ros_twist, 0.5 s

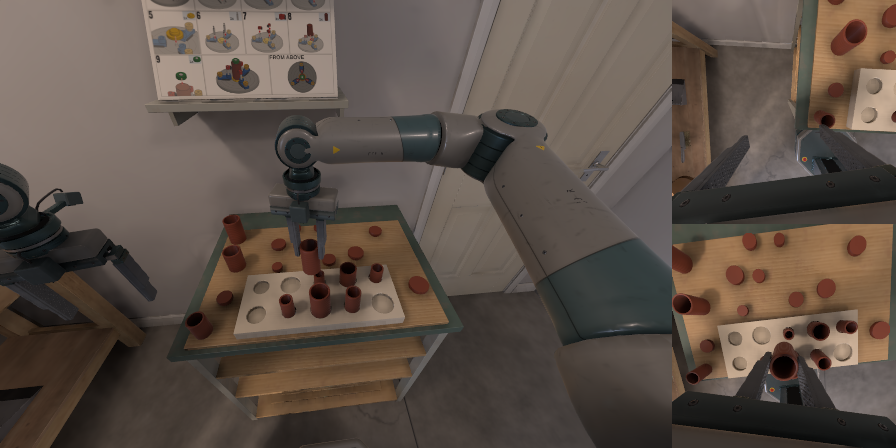R 516 16 205, 0 0 -100, -26 -97 0, 46. L 435 419 185, 1 0 -100, 19 -98 0, 128. Base. Camera 140 -7 595, 77 -8 -64, -10 -99 0

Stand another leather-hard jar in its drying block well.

right_twist: {linear: {x: -0.074, y: 0.212, z: -0.043}, angular: {x: 0.00, y: 0.00, z: 0.00}}
right_gripper: {position: 0.043}
left_twist: {linear: {x: 0.000, y: 0.000, z: 0.000}, angular: {x: 0.00, y: 0.00, z: 0.00}}
left_gripper: {position: 0.128}
cmd_vel: {linear: {x: 0.000, y: 0.000}, angular: {z: 0.000}}
